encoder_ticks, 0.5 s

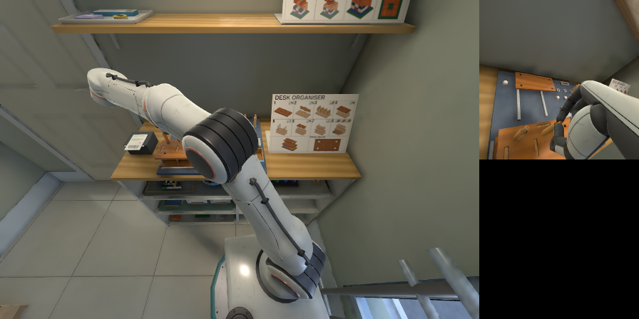R joints -46 31 68 -71 103 65, 609 364 190, 3 -3 -100, 69 -72 4, 0, tips 24 53 154, 26 77 156, 9 64 89, -14 61 80, -31 59 72. Torso joints 393. Base. Camera 18 149 655, 64 -8 -77, -12 -99 0
1523,2397,2819,1236,3214,2791,0,24,53,154,26,77,156,9,64,89,-14,61,80,-31,59,72,393,0,0,2048

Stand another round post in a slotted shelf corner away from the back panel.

1443,2448,2752,1208,3301,2799,0,27,69,146,30,62,147,9,63,89,-14,62,79,-30,59,73,393,0,0,2048
